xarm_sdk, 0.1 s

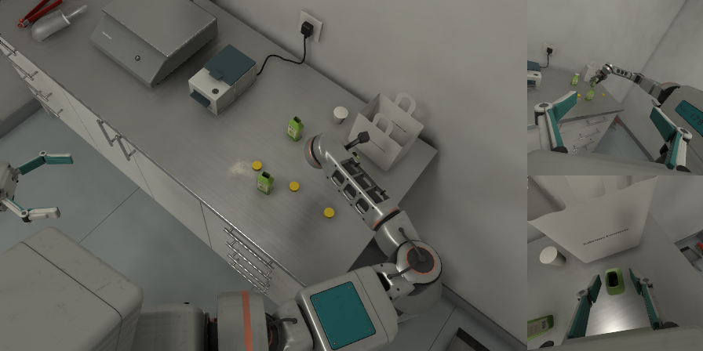R 561 -625 56, 29 -49 -82, -86 -52 0, 63. L 417 96 309, 0 -100 -7, -96 -2 28, 144. Camera -13 -268 1175, 44 -7 -90, -9 -100 4
right.set_servo_cartesian([561.0, -625.5, 55.6, 179.8, -35.0, -58.8])
right.set_gripper_position(372)
left.set_servo_cartesian([417.4, 95.8, 309.2, 104.1, -73.5, -13.3])
left.set_gripper_position(850)

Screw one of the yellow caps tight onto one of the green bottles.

right.set_servo_cartesian([561.0, -625.4, 55.8, 179.9, -35.0, -58.8])
left.set_servo_cartesian([417.4, 95.8, 309.1, 104.1, -73.4, -13.3])
